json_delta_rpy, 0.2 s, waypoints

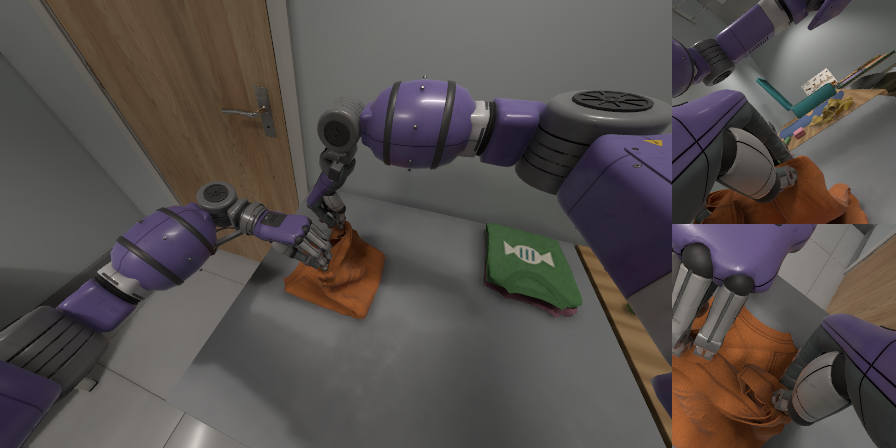R 508 -92 910, -24 -41 -88, 45 75 -48, 0, tips 17 46 122, 16 57 126, 4 53 124, -12 50 121. L 416 -30 909, -33 -55 -77, 39 66 -64, 0, tips 17 -45 122, 19 -60 126, 5 -56 125, -13 -51 122. Base. Head -11 47. Camera 174 -16 1282, 67 -14 -73, -20 -98 0

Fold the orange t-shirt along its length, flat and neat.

{"right": {"position": {"x": -11.2, "y": -18.7, "z": 20.6}, "rotation": {"roll": 0.2, "pitch": 0.1, "yaw": 0.0}, "thumb": {"thumb_x": 2.3, "thumb_y": 22.8, "thumb_z": -11.8}, "index": {"index_x": 3.8, "index_y": -19.6, "index_z": -8.8}, "middle": {"middle_x": 0.4, "middle_y": -7.0, "middle_z": -3.4}, "ring": {"ring_x": 0.0, "ring_y": 0.4, "ring_z": 0.0}}, "left": {"position": {"x": -12.0, "y": -20.2, "z": 20.4}, "rotation": {"roll": 2.8, "pitch": -1.6, "yaw": -0.1}, "thumb": {"thumb_x": 2.7, "thumb_y": -22.7, "thumb_z": -12.4}, "index": {"index_x": 0.6, "index_y": 21.4, "index_z": -9.3}, "middle": {"middle_x": 0.4, "middle_y": 8.9, "middle_z": -4.3}, "ring": {"ring_x": 0.0, "ring_y": 0.1, "ring_z": 0.0}}, "base": {"forward": 0.0, "left": -0.1, "turn_left": 0.0}, "head": {"pan": 0.1, "tilt": 0.0}}
